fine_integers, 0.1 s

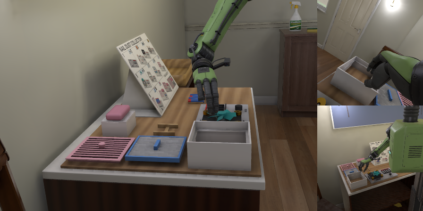R 318 -457 902, 33 29 -90, 79 43 43, 26, tips 15 26 124, 23 67 125, 6 67 125, -10 40 66. Base. Camera 1222 24 1238, -76 -57 -30, -58 81 -6
31772,-45736,90167,14721,25363,6407,2579,1512,2636,12427,2348,6723,12505,631,6708,12509,-979,4004,6564,0,0,0

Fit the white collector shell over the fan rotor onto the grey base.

31188,-45726,89848,14704,25373,6414,2595,1522,2602,12418,2348,6646,12505,632,6677,12518,-982,4047,6506,0,-1,-2
